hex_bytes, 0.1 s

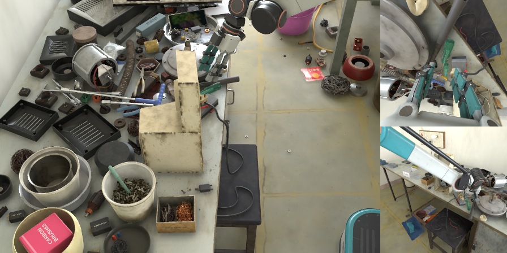R 12 1008 1202, -45 87 -22, 46 2 -89, 50. Camera 1114, -4 73 68, 100 5 0

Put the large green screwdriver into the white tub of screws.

81D80885582E72E7E2B0E
